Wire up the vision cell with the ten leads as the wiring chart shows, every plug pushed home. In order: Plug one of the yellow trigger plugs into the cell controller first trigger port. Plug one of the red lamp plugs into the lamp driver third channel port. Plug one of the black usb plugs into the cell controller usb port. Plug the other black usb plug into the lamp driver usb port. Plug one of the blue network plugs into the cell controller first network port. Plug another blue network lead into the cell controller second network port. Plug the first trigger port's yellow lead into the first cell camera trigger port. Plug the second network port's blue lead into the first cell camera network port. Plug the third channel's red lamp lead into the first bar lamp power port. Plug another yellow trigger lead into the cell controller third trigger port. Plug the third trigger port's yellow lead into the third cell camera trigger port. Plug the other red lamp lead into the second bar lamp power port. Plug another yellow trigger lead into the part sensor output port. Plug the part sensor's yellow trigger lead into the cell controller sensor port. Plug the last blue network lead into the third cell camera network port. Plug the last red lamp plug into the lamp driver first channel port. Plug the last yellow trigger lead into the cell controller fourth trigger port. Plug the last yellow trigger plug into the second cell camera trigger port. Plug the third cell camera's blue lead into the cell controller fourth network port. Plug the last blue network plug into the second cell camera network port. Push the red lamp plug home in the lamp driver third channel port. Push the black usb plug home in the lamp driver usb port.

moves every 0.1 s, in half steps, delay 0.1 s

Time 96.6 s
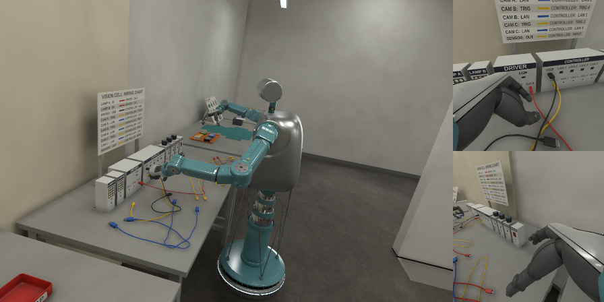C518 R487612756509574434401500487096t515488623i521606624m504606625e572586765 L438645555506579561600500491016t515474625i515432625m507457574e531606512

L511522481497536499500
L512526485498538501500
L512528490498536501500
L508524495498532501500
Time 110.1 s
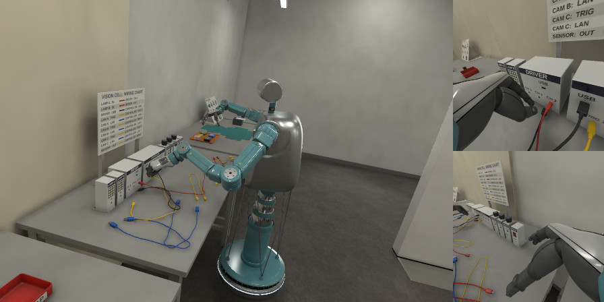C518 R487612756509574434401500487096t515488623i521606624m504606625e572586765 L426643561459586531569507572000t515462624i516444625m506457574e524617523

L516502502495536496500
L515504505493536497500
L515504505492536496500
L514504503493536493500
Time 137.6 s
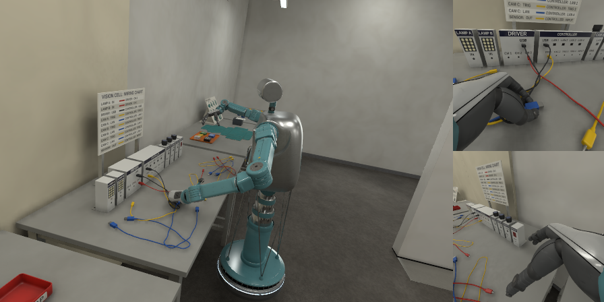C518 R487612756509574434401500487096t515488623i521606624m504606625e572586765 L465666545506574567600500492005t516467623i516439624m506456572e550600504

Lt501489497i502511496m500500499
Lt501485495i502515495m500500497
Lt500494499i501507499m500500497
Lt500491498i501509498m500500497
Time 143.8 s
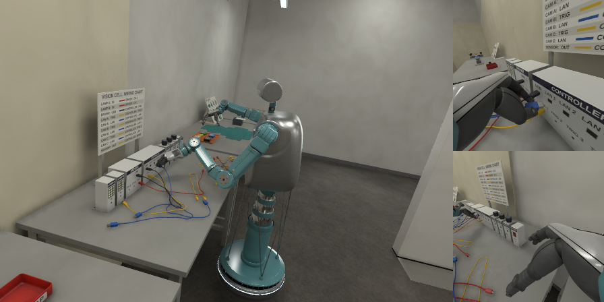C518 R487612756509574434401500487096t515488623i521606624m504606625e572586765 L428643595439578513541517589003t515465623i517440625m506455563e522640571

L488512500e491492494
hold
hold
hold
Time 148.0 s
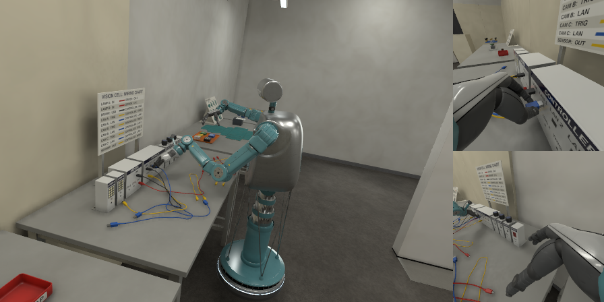C518 R487612756509574434401500487096t515488623i521606624m504606625e572586765 L422645596437577511522504598003t517465624i516440625m506455563e515635577

hold
hold
L496500501
L492500503
L491500504
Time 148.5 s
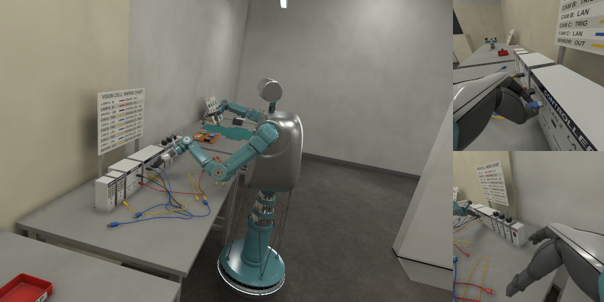C518 R487612756509574434401500487096t515488623i521606624m504606625e572586765 L422645596437577511522504598003t517465623i516440625m506455563e514634577

L489500505
L489500505
L489500505
L487502506
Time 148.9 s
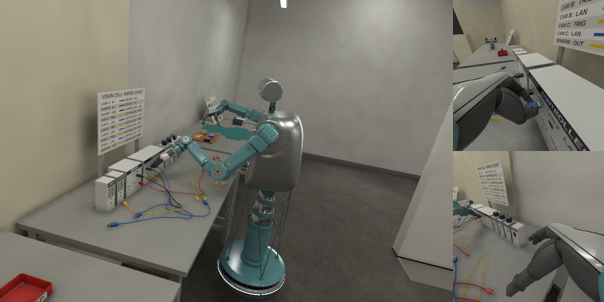C518 R487612755509574434401500487096t515488623i521606624m504606625e572586765 L421645597437577510521504598003t516465623i516440625m506455563e513634578

L486502507
L483502507
L481502508
hold
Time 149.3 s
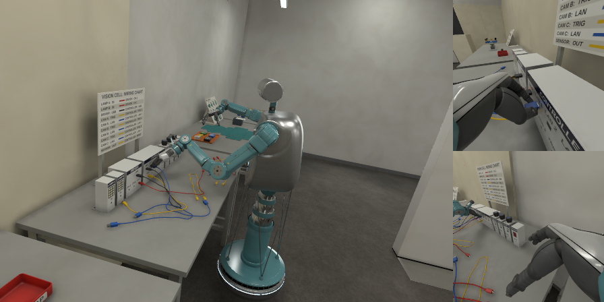C518 R488611755509574434401500487096t515488623i521606624m504606625e572586765 L419645597437577510521504598003t514465623i516440625m506455563e512633578

hold
hold
L497502502
L502500499t506476491i505525489
L502500499t501492497i501509497
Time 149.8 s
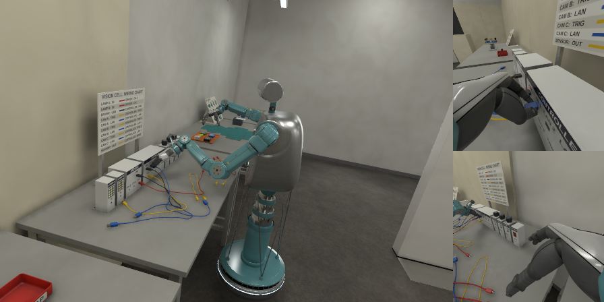C518 R488612756509574434401500487096t515488623i521606624m504606625e572586765 L419645597437577510521504598003t514465623i516440625m506455563e512633578

Lt499500500i500499500
Lt499501500i500498500
Lt499501500i500498500
Lt499502500i500498500
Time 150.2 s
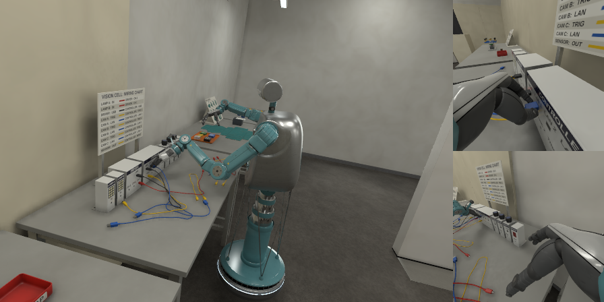C518 R487612756509574434401500487096t515488623i521606624m504606625e572586765 L419645597437577511522504598006t514468624i515438625m506455563e513633578

Lt500506500i500495500m500500502
Lt501508500i500494500
Lt501506500i500496500m500501507
Lt501503500m500500506
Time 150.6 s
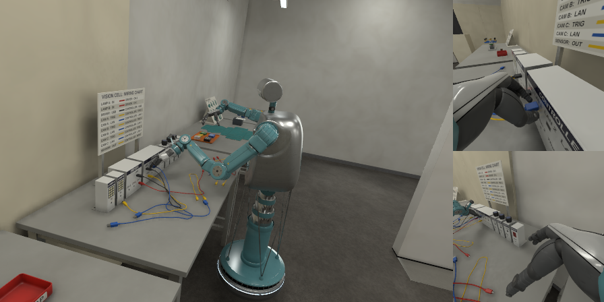C518 R487612756509574434401500487096t515488623i521606624m504606625e572586765 L419645597437577511522504598015t514474624i515433625m506455564e513633578

Lm500500506
L506492498m500499504
L512484497m500500502e498502489
L521472496m500500502e500502486
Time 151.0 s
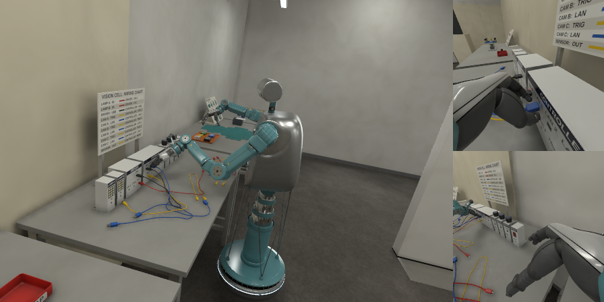C518 R487612756509574434401500487096t515488623i521606624m504606625e572586765 L420644597437577511522504598017t515475624i516432625m507456571e513633578

L529462493
L541456490m500500502
L547456488
L546464489
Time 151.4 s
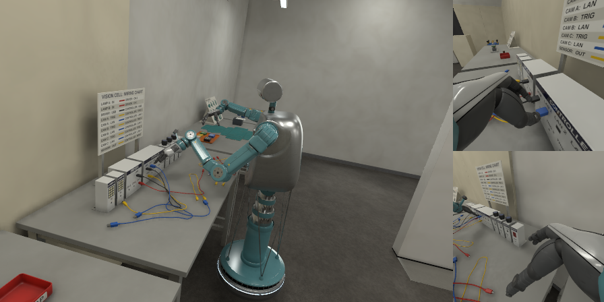C518 R487612756509574434401500487096t515488623i521606624m504606625e572586765 L428636595437577511522504597017t515475624i516432625m507456573e514634575

L537476490m500501501
L521490496
hold
hold
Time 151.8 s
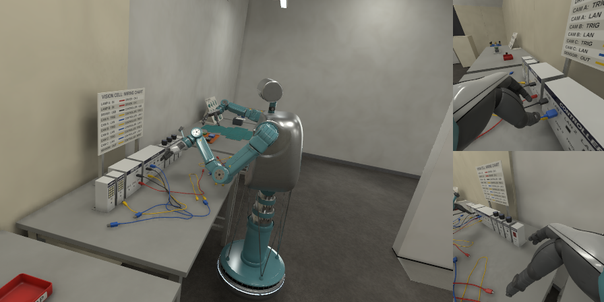C518 R487612756509574434401500487096t515488623i521606624m504606625e572586765 L434631593437577511522504598016t515475624i516432625m507457574e516636573

hold
hold
B500501500
B500506500
B500512500
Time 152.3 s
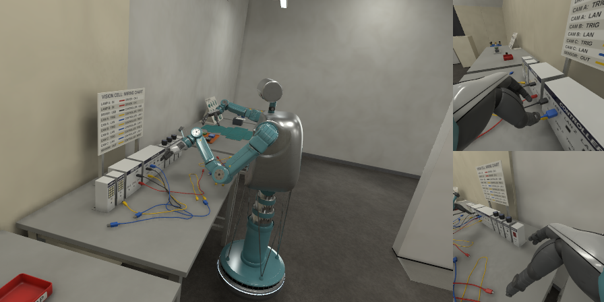C518 R487612755509574434401500487096t515488623i521606624m504606625e572586765 L434631593437577511522504598016t515475624i516432625m507457574e516636573

B499518500
B499524500
B499529500
B499535500
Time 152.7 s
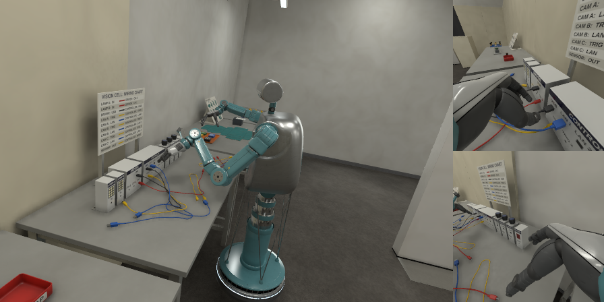C518 R486612747509574434401500487096t515488623i521606624m504606625e570586757 L432631585437577510522504598016t515475624i516432625m507457574e514636566

B498540500
B498545500
B498549500
B498554500
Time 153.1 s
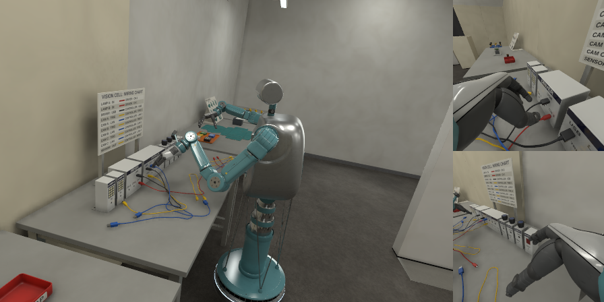C518 R482612728509574434401500487096t515488623i521606624m504606625e567586740 L429631566437577511522504598016t515475624i516432625m507457574e511636548

B498557500
B497561501
B497564501
B498566500
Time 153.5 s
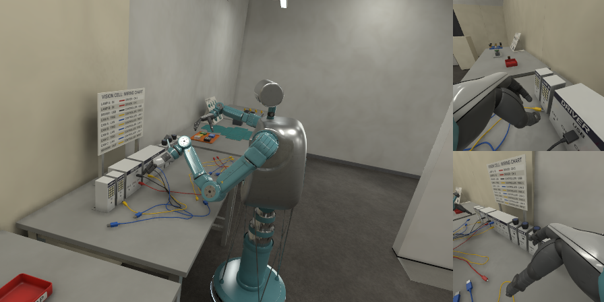C518 R477612702509574434401500487096t515488623i521606624m504606625e562586715 L424631540437577510521504598016t515475624i516432625m507457574e507636523

B498567500
B497569500
B497570500
B497571500
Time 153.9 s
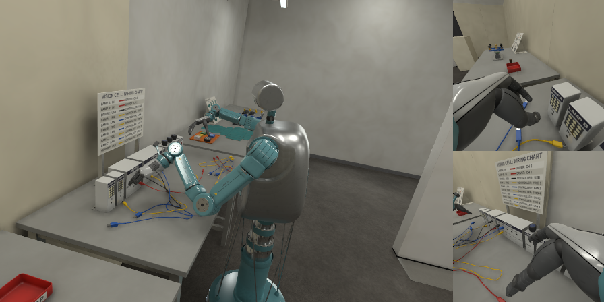C518 R472612671509574434401500487096t515488623i521606624m504606625e557586685 L419631509437577510522504598016t515475624i516432625m507457574e501636493

B497571500
B497570500
B498569500
B498567501
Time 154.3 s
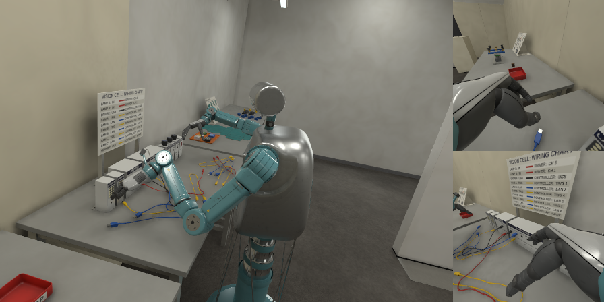C518 R466612640509574434401500487096t515488623i521606624m504606625e551586653 L413631478437577511522504598016t515475624i516432625m507457574e496636461

B497564501
B497562500
B498559500
B498556500
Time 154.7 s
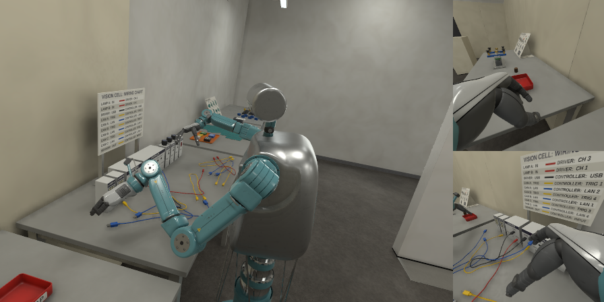C518 R461612614509574434401500487096t515488623i521606624m504606625e546586624 L409631452437577510521504598016t515475624i516432625m507457574e491636432

B498552500
B498547500
B498542500
B499537500
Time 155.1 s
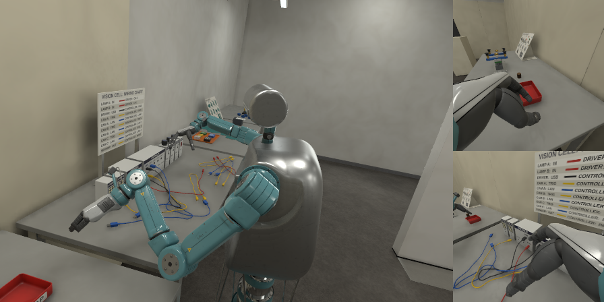C518 R457612589509574434401500486096t515488623i521606624m504606625e541586601 L404631427437577511521504598016t515475624i516432625m507457574e486636409

B499532500
B499526500
B499521500
B499515500
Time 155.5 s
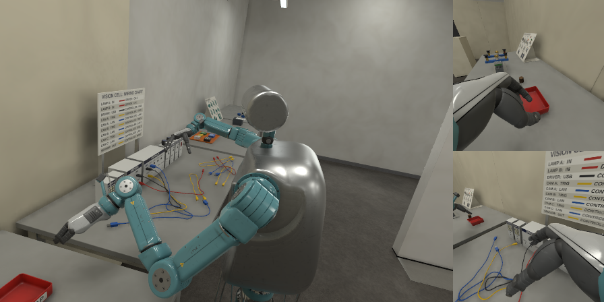C518 R454612575509574434401500487096t515488623i521606624m504606625e539586586 L401631413437577511521504598016t515475624i516432625m507457574e484636394

B500509500
hold
hold
hold
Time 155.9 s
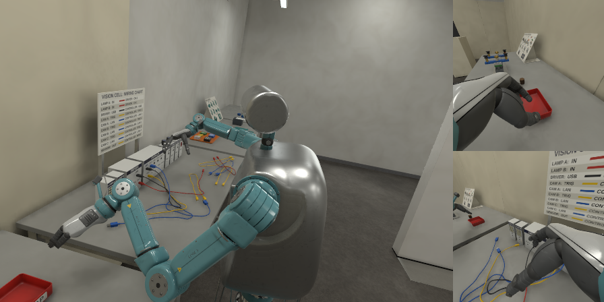C518 R454612572509574434401500487096t515488623i521606624m504606625e538586582 L401631410437577510521504598016t515475624i516432625m507457574e483636390

hold
hold
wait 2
Rm500498500
Ri498500500m500481499
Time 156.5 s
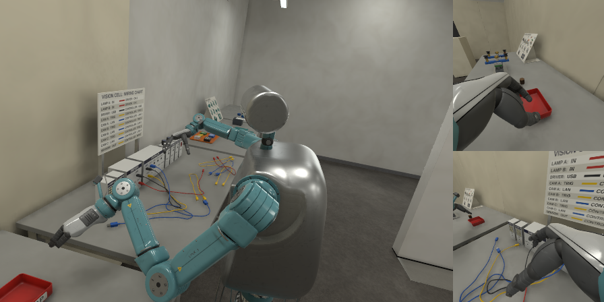C518 R454612572509574434401500487096t515488623i521606624m504606625e538586582 L401631410437577510521504598016t515475624i516432625m507457574e483636390

Ri496500500m500456485
Ri495500500m501444462
Ri496500500m502456456
Rm502480467
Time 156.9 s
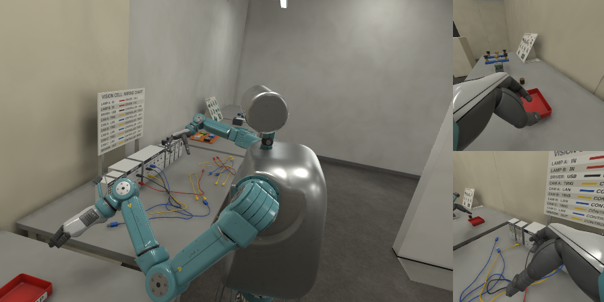C518 R454612572509574434401500487082t515488623i518606624m504564611e538586582 L401631410437577510521504598016t515475624i516432625m507457574e483636390

Rm501495485
Rm501498493
Ri500497501m500500495
R496506491500502500500t500506501i500489501m500500496 L501498497500504500500
